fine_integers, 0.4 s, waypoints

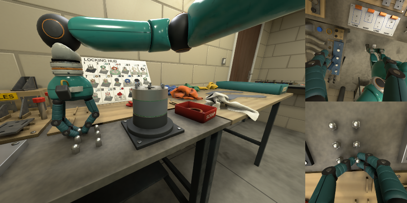R 501 -69 867, 0 0 -100, 18 98 0, 2, tips 0 -10 145, 12 11 146, -12 8 147. L 339 403 1263, 0 0 -100, 0 -100 0, 126, tips 0 75 145, 12 -74 147, -12 -74 147. Base. Head -40 15. Camera 175 -60 1017, 74 -62 -26, -64 -77 0
50133,-6912,86672,2812,31268,23,196,0,-985,14506,1152,1061,14629,-1152,782,14669,33902,40296,126265,31414,4,59,12610,0,7513,14545,1152,-7404,14655,-1152,-7405,14655,0,0,0,-6976,2617

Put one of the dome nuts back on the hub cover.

49695,-7724,92729,-1312,31369,35,0,0,-485,14306,1152,561,14429,-1151,442,14541,33896,40284,126290,31414,4,67,12610,0,7513,14545,1152,-7404,14655,-1151,-7405,14655,-2,-15,-2,-6972,2616
